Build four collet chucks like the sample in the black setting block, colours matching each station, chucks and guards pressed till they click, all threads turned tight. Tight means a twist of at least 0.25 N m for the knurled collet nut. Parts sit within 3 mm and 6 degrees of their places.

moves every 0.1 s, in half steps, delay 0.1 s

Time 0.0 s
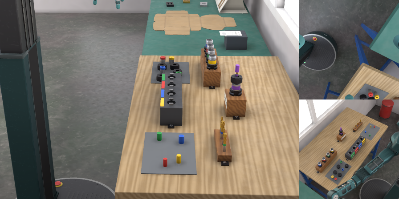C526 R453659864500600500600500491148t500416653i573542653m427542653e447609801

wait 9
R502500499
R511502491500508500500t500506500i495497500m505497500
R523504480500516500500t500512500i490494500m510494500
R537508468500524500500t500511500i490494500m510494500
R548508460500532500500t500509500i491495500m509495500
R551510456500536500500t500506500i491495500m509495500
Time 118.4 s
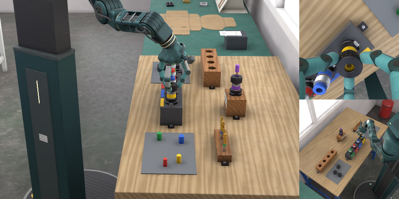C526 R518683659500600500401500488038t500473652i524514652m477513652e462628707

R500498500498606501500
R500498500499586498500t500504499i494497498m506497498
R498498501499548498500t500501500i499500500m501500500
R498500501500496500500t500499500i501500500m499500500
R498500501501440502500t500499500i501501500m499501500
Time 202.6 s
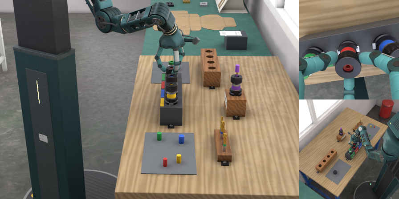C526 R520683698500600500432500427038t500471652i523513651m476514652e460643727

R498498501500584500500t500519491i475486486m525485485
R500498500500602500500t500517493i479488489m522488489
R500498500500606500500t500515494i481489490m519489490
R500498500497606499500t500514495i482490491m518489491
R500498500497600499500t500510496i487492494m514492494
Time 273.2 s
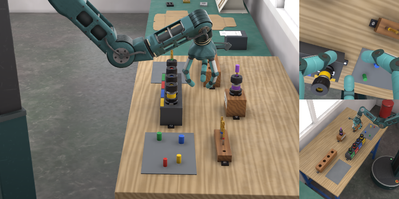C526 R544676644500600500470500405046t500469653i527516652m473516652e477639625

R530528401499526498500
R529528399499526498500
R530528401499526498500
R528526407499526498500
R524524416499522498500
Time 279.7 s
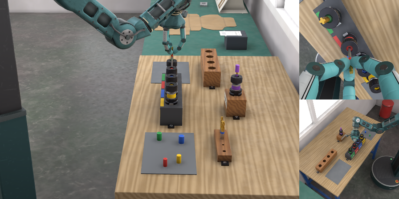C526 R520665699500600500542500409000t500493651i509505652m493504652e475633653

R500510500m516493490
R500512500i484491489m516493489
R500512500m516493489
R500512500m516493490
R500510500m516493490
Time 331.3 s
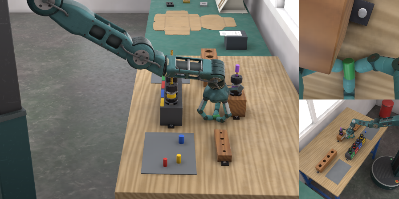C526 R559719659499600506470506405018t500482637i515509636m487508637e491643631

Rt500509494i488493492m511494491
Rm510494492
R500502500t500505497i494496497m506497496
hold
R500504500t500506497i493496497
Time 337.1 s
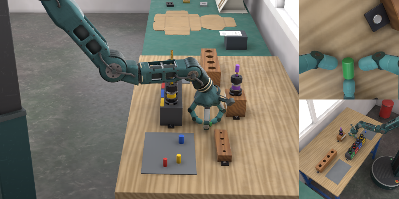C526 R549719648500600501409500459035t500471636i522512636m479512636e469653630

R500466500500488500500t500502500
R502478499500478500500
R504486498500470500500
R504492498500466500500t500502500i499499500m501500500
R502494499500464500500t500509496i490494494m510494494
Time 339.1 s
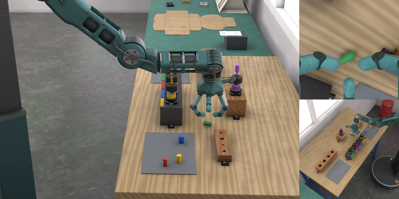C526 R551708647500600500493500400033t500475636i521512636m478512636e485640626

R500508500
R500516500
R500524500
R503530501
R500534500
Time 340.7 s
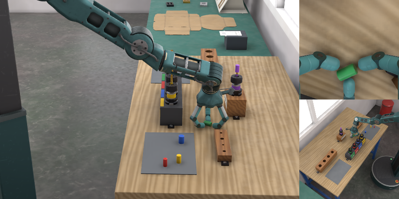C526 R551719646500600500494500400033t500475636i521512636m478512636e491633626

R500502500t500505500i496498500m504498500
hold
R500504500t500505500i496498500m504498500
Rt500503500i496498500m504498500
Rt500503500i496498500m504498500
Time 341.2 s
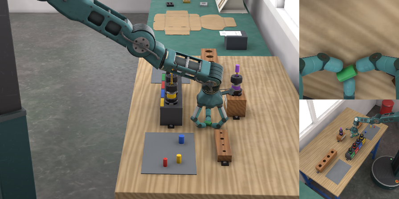C526 R552719646500600500494500400023t500481636i517510636m482510636e492631626

R498502501t500503500i496498500m504498500
Rt500503500i496498500m504498500
Rt500500499i498499499m502499499
Rt500503497i494497495m506496495
Rt500507495i490494492m510494492
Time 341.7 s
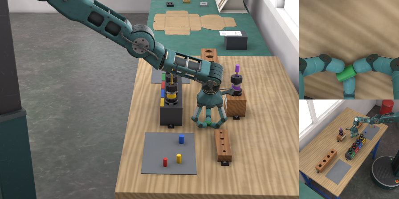C526 R552719646500600500494500400018t500483636i514508636m485509636e492631626

Rt500508495m510494493
Rt500506497i493496496m508495496
R500502500t500504498i495497497m506496497
hold
Rm506496496
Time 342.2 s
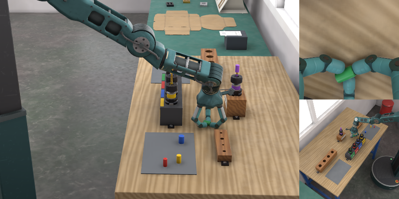C526 R552719647500600500494500400014t500484635i512507635m486508635e492630626

Rt500505497i494496496m508495495
Rt500506496i492495494m509494494
R500494500m509494494
R500480500m509494494
R500468500t500504498i496497497m506496496
R499466498i496497497m505496496
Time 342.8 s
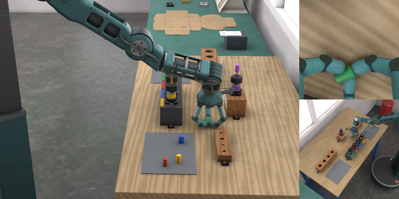C526 R552718647500600500494500400014t500484635i512507635m486508635e490634626

R502468499499500498500i496497497m506496496
R511472499496498493500
R521472500491492489500i496497497m506495496
R529462502488488482500i496497497m506495496
R532450505485488476500i496497497m506495496
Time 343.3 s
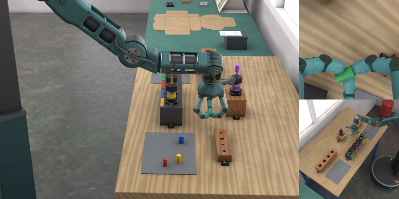C526 R554709646505600497496498400015t500484635i512507635m486508635e485639627

R529444507481488474500i496497497m505495496
R524438510480488472500i496497497m505495496
R522434515480490472500i496497497m505495496
R515432519478492473500i495496497m506495496
R511430524477492471500i496497497m505495496
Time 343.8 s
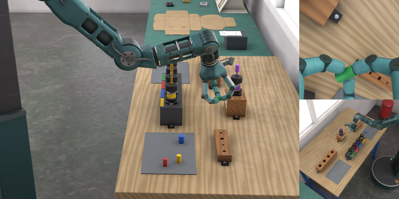C526 R562693648530594483505481402015t500484635i512507635m486508635e481644631

R505428529479494470500i495496497m506495496
R500424534481496469500i496496497m505495496
R492422539481498469500i496496497m505495496
R484422545481500469500i496496497m505495496
R478422551483502468500t500505497i495496496m506494495
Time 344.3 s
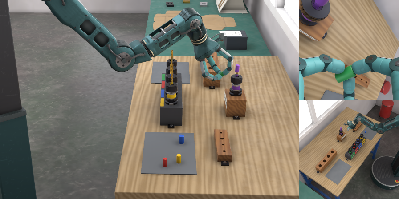C526 R564672656556577469501462408015t500484635i512507635m486508635e474648639

R471422555486502467500t500506496i494495495m507493494
R462426560489502467500t500507495i493494494m508493493
R456432565491502466500i493494495m508493494
R454438569492500465500i493494495m508493494
R448448572495500466500i493495495m508493495
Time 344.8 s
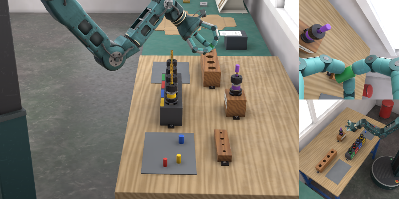C526 R555651671576552460487453413014t500484634i512507635m486508634e464651650

R445456574495498466500t500506496i493495494m508492494
R443466579495492466500t500505497i495495496m506493495
R443480584494488469500t500504498i497497498m505494497
R444496586493484470500i497497498m505494497
R446514585492478473500i497497497m505494496
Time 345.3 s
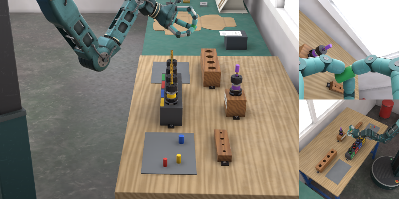C526 R542640690588527462477455414014t500484635i512507635m486508635e450655657

R449534581491474475500t500505497i495496496m506493495
R455550573489474481500t500506496i494495495m507492494
R462560560491474487500i493494494m508492493
R472558545491476491500i495495496m507493495
R481548529493482495500i494495495m507492494
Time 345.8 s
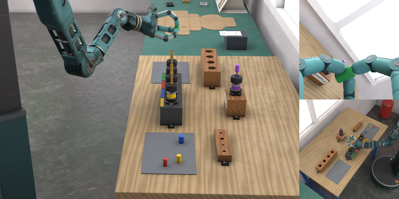C526 R528649713598503483487452413014t500484635i512507635m486508635e438660653

R488536516496488497500i495495496m506493495
R494528506t500504498i497497498m504494497
R498524501i497497498m504494497
R502526499i497497497m504494496
R503528501t500505497i497496497m505494496
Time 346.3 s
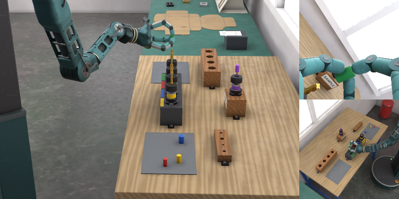C526 R524658718600500492493449414014t500484635i512507635m486508635e436662650

R500524500i497496497m505494496
R500514500i497496498m505493496
Ri497496498m505493496
Ri497496498m505493496
R500500500i497496497m505493496
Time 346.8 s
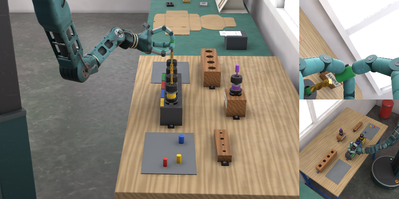C526 R525663718600500492493449414015t500484635i512507635m486508635e435662649

Ri497496497m505493496
R500502500i497496497m505493496
R498506501499500498500i497496498m505493496
R497508499i497496498m505493496
R497508499499500498500i497496498m505493496
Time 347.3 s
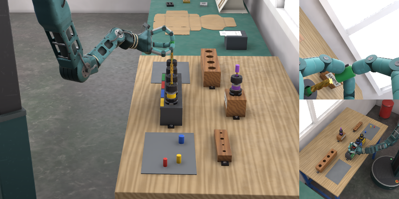C526 R525664718600500492493449414015t500484635i512507635m486508635e435662649

R498510501499500498500i497496498m504493496
R498510501i497496498m504493496
R500510500i497496498m504493496
R500512500i497496497m504493496
R500512500i497496497m504493496
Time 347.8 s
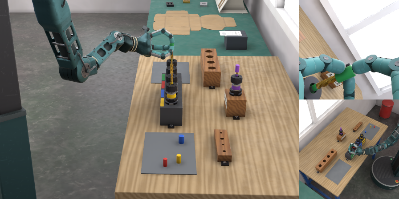C526 R524667718600498492492449414015t500484635i512507635m486508635e435663649

R500512500i497496497m504493496
R500512500i498496498m504493496
R500510500i498496498m504493496
R500510500i498496498m504493496
Ri498496498m504493496
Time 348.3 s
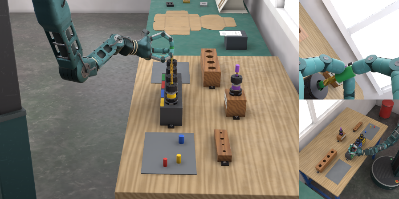C526 R524670718600498492492449415015t500484635i512507635m486508635e435663649

Ri498496498m504493496
Ri498496498m504493496
Ri498496498m504493496
Ri498496498m504493496
R500502500t500509495i493493494m509490492
R500508500t500513491i487490488m514487486
R500512500i487490488m515487486
R500512500i487490489m514487487
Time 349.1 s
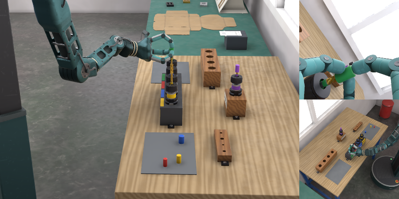C526 R524671718600498492492449415013t500484635i511507635m487508634e435663649

R500510500i488490489m514487487
R499514498t500513490i487490487m515486486
R499518498t500515489i484488485m517485484
R500522500t500517487i482487482m520484481
R500526500t500517486i480486480m520484479
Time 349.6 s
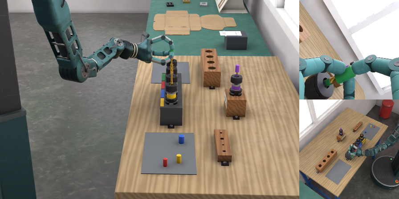C526 R524673718600497492492449414013t500485634i512507635m487508634e435662649

R499530498i480486480m520484480
R497534499t500516488i478487478
R502502504500500500500
hold
R503506505
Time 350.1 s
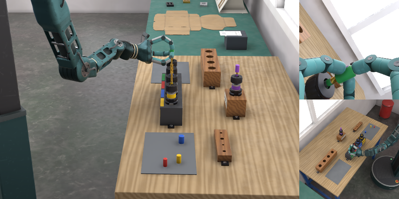C526 R524673718600497492492450414012t500485634i511506635m487508634e436662650

hold
hold
hold
R502502504500500500500
hold
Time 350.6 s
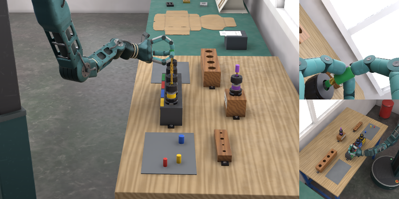C526 R525672718600496492491449414011t500485634i510506635m487508634e436662650

hold
Ri480489480
R501500502500500500500
hold
hold
Rm522486479
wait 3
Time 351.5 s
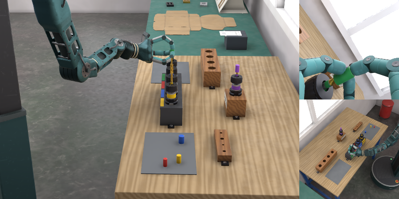C526 R525672718600496493491449414011t500485634i509505634m487508634e435662649

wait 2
Rt500510493i487493489m515491489
Rt500502499i497499499m503498499
R500500500t500499500i501500500m501500500
Rt500499500i501501500m500500499
R503500501t500498499i501501499m500500499
Rt500498499i502501499m499500499
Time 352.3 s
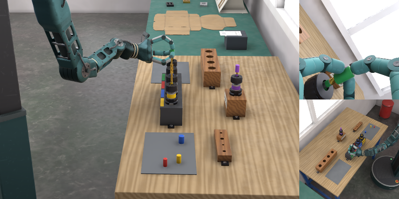C526 R525672718600496493492449414015t500483635i511506635m485509635e435662649

Rt500498499m499501499
Rt500498500i502501500
Rt500500501
Rt500501500
Rt500501500
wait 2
R479506503501500502500m500500501
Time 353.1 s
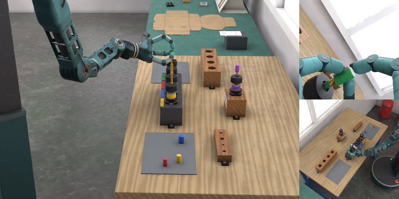C526 R525672719600496493491449414019t500481634i514508635m483510634e436662649

R457504505
R455478505m501500500
R465448503i502501500m501500500
R478442501t500499501i503502501m500500501
R488454500t500498502
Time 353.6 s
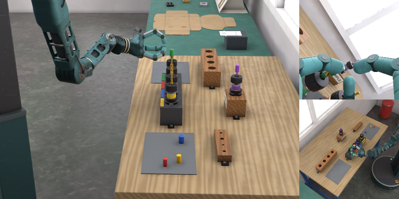C526 R516666720600497493492450414020t500481634i514508635m484510634e432663648

R496474500i502501501
Ri502501501m499501501
hold
Rt500500501
R500498500
R502490499
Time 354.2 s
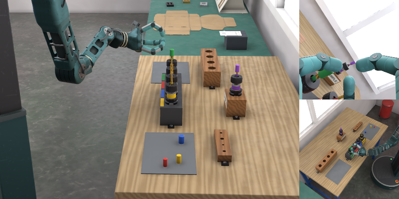C526 R515661720600497493492449414024t500480636i518510636m482510636e432663648

R502480499
R500478500
R500480500
R500486500
hold
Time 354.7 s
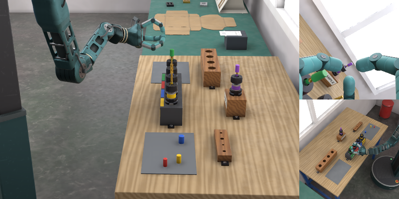C526 R515656720600496493492449414024t500480637i518510636m482510636e432663649

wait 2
Rt500497502i502501503m498501503
Rt500484511i514508512m486508512
Rt500464517i534519518m466519518
Rt500448513i547527513m453527513
Rt500458505i541524504m459524504
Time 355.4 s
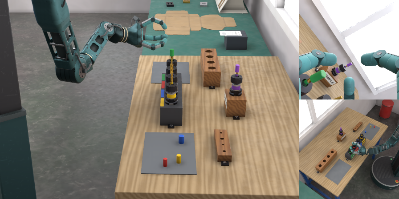C526 R515656720600497493492449414057t500463648i532518649m468518649e432663649

Rt500471499
Rt500487498
hold
hold
R509490484499506503500t500510500i496498500m504497500
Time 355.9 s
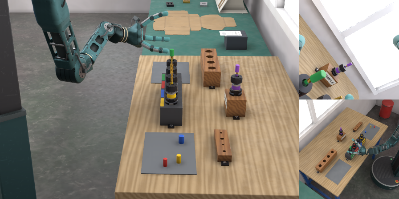C526 R515656720600497493492449414148t500416653i572542653m428542653e432663649

R520480466498514505500t500513500i491495500m509495500
R533474443500522512500t500511500i490495500m510494500
R540474423502526515500t500507499i491495499m509495499
R544482410504528520500t500505499i491495499m509495499
R543490403506528524500t500504500i491495500m509495500
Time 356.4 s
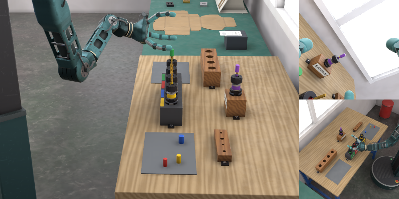C526 R521651708598504479484448416125t500429653i562536653m439535653e435662650

R538498399512526525500t500505500i490494500m511494500
R534506397514524525500t500507500i489494500m511494500
R530512397516522525500t500508500i490494500m510494500
R527518396517522527500t500508500i490494500m510494500
R521522397519520526500t500508500i490494500m510494500
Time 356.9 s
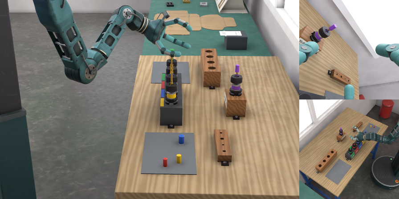C526 R531652680586529459476452415096t500439652i547527652m454527652e441662646

R515524396522520524500t500508500i490494500m510494500
R510528394522520524500t500509500i490494500m510494500
R506530394522518524500t500511500i490494500m510494500
R500532397523518521500t500512500i489494500m510494500
R496534397525518520500t500512500i489494500m510494500
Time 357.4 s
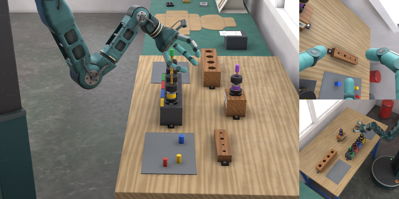C526 R535660651568557454471464411064t500453652i532518653m469518652e446663637

R490538398526518522500t500512500i489494500m511494500
R485540399526518522500t500512500i495497500m505497500
R479542400525518520500t500512500i495497500m505497500
R476544403525518520500t500512500
R473548405526518522500t500507497i487493495m513493495
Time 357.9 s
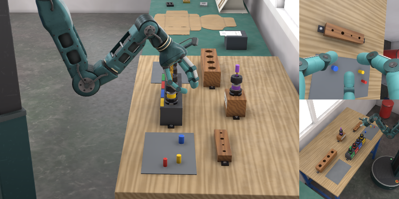C526 R531671623547579461462479410033t500472653i520511653m480511653e447664625

R472550408526516522500t500501500i499499500m501499500
R470554412526516522500t500501501
R466556414524516523500i505503502
R463560416524514523500
R458562420524512523500t500501500
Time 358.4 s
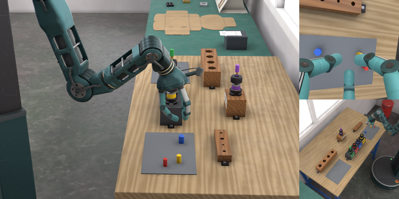C526 R523686599524595478452492413023t500479653i517510652m484510652e447664614

R458562427524510523500
R461558437521508522500
R468548454517504518500
R476532472511502512500
R486516487506502506500
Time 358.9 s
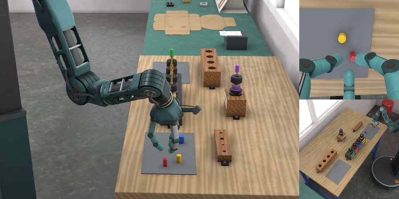C526 R512702581503600498446500416024t500480653i518510653m483510653e448661604

hold
R500500500498500501500
hold
hold
R503504501
